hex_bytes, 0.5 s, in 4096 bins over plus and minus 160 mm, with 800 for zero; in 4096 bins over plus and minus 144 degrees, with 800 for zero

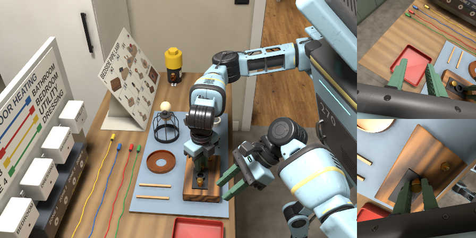R 41 842 767, -1 100 0, 74 0 67, 19. L 88 687 543, -69 71 -17, -24 0 97, 35. Base. Camera 927, -3 64 77, 100 4 0

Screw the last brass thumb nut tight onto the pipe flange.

8018078047FA804B75EA0800800800800800800AE8800800800
